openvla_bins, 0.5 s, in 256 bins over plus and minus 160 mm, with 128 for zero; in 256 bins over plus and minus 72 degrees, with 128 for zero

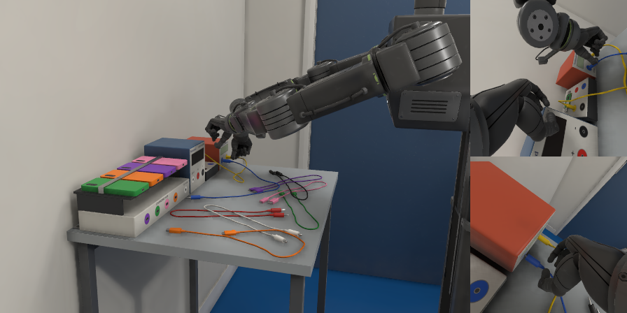R -3 14 1617, -22 97 11, 28 -5 96, 6, tips 15 26 91, 15 53 92, 5 37 62, -8 34 55, -18 32 50. L -69 -40 1423, -53 74 41, 29 62 -73, 6, tips 14 -26 90, 15 -52 91, 5 -36 62, -8 -34 56, -18 -33 50. Base. Camera 1255, 1 -97 -24

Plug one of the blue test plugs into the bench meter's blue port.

125 136 129 128 128 128 19 128 128 128 128 128 128 128 128 128 128 128 128 128 128 128 128 128 128 128 128 128 20 128 128 128 128 128 128 128 128 128 128 128 128 128 128 128 128 128 128
